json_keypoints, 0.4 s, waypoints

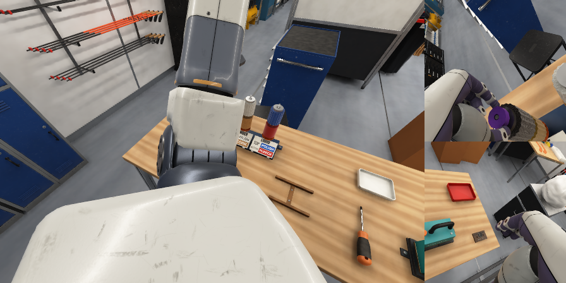R 611 -135 455, 0 0 -100, 100 0 0, 96, tips 15 -12 123, 21 106 124, 4 106 125, -13 107 122, -28 104 102. L 253 716 237, 0 -1 -100, -65 -76 1, 16, tips 15 -25 125, 15 -68 126, 7 -44 74, -10 -40 66, -21 -39 60. Base. Head 79 49. Camera 66 76 648, 13 64 -76, 98 -20 0
{"right": {"points": [610.8, -134.9, 574.9, 552.8, -134.9, 454.9, 668.8, -134.9, 454.9], "thumb": [14.9, -12.0, 123.1], "index": [21.1, 105.6, 124.2], "middle": [3.9, 106.3, 125.3], "ring": [-12.5, 106.7, 121.6], "little": [-28.1, 104.4, 102.2]}, "left": {"points": [253.5, 716.9, 356.7, 241.3, 702.6, 236.8, 264.9, 729.9, 236.5], "thumb": [15.3, -24.9, 124.7], "index": [15.3, -68.1, 126.2], "middle": [6.7, -43.8, 73.8], "ring": [-10.1, -40.4, 65.8], "little": [-21.1, -38.6, 59.7]}, "base": [0.0, 0.0, 0.000], "head": [1.374, 0.862]}

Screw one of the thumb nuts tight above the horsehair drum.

{"right": {"points": [610.3, -134.4, 575.2, 552.4, -134.4, 455.2, 668.4, -134.5, 455.2]}, "left": {"points": [253.9, 717.7, 356.5, 243.8, 714.5, 236.5, 263.2, 720.8, 236.5], "thumb": [16.2, -40.0, 120.6], "index": [17.2, -52.7, 121.6], "middle": [6.7, -43.8, 71.3], "ring": [-10.1, -40.4, 63.3], "little": [-20.6, -39.1, 57.2]}, "head": [1.371, 0.862]}
